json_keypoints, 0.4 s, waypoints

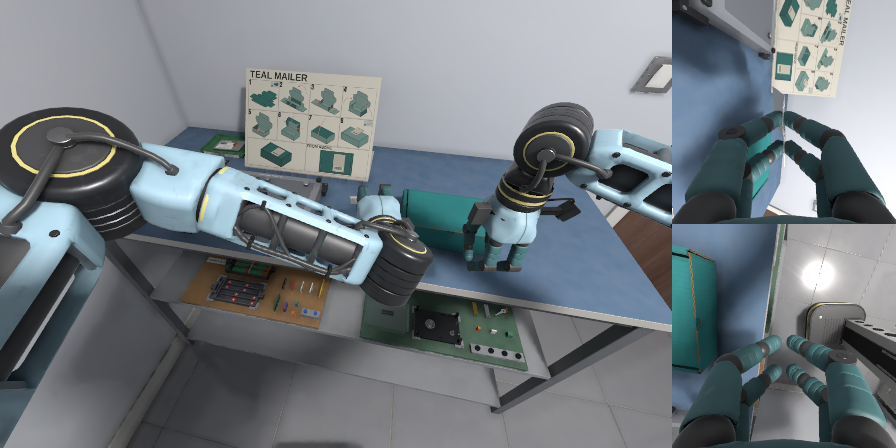R 419 -243 1005, 0 -1 -100, -100 0 0, 4, tips 18 -10 131, 19 11 131, -19 10 131, -19 -11 131. L 520 -60 1044, 93 0 -37, 37 0 93, 0, tips 18 5 131, 19 -6 131, -19 -5 131, -19 6 130. Base. Head 0 45. Camera 128 7 1377, 71 0 -70, 0 -100 1
{"right": {"points": [418.5, -241.8, 1124.5, 430.6, -243.0, 1004.5, 406.4, -243.0, 1004.5], "thumb": [18.2, -9.9, 130.9], "index": [18.6, 10.5, 130.6], "middle": [-18.6, 10.1, 130.9], "ring": [-18.6, -10.6, 130.7]}, "left": {"points": [408.9, -59.3, 1088.0, 524.1, -59.7, 1052.8, 516.7, -59.7, 1034.3], "thumb": [18.2, 4.7, 131.2], "index": [18.6, -6.4, 131.4], "middle": [-18.6, -5.1, 130.6], "ring": [-18.6, 6.3, 130.2]}, "base": [0.0, 0.0, 0.000], "head": [-0.001, 0.784]}

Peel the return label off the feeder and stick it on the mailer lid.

{"right": {"points": [424.1, -250.1, 1120.1, 436.0, -249.9, 1000.0, 411.3, -249.9, 1000.1], "thumb": [18.2, -10.1, 131.0], "index": [18.6, 10.9, 130.7], "middle": [-18.6, 10.5, 131.7], "ring": [-18.6, -10.6, 131.6]}, "left": {"points": [414.3, -67.2, 1085.4, 529.4, -67.3, 1049.8, 521.7, -67.2, 1030.9], "thumb": [18.2, -6.1, 126.1], "index": [18.6, 11.3, 121.5], "middle": [-18.6, 9.7, 123.2], "ring": [-18.6, -7.6, 122.6]}, "base": [67.9, -69.8, -0.152], "head": [-0.003, 0.783]}
